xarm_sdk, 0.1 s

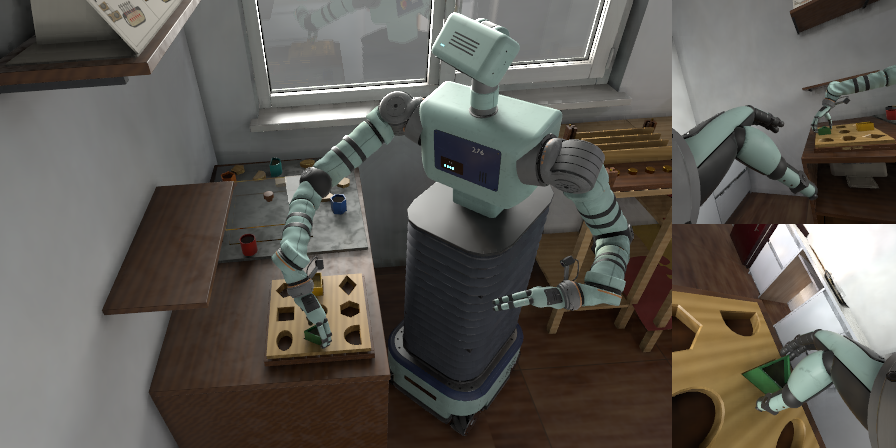R 598 -88 58, 5 -1 -100, 29 96 1, 65, tips 13 0 104, 20 78 105, 5 78 105. L 309 249 163, 27 -74 -62, -84 14 -53, 81, tips 13 10 103, 18 -89 104, 3 -90 105. Base. Camera 1075 487 1005, -55 -55 -63, -68 73 -6
right.set_servo_cartesian([597.7, -87.5, 58.1, 179.7, 2.8, 163.1])
right.set_gripper_position(685)
right.move_thumb(12.8, 0.2, 104.3)
right.move_index(19.7, 77.6, 104.8)
right.move_middle(5.2, 78.0, 105.2)
left.set_servo_cartesian([308.7, 248.6, 163.1, -139.3, -35.7, -125.9])
left.set_gripper_position(850)
left.move_thumb(12.8, 10.3, 103.3)
left.move_index(17.8, -89.0, 104.3)
left.move_middle(3.4, -89.5, 105.2)
base.move(0.0, 0.0, 0.0)

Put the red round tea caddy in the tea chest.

right.set_servo_cartesian([598.2, -87.4, 60.4, 179.7, 2.8, 163.1])
right.set_gripper_position(690)
right.move_thumb(12.9, 0.3, 104.3)
right.move_index(19.8, 77.6, 104.8)
right.move_middle(5.5, 78.7, 105.5)
left.set_servo_cartesian([308.7, 248.8, 163.1, -139.4, -35.6, -125.9])
base.move(0.0, 0.1, 0.0)
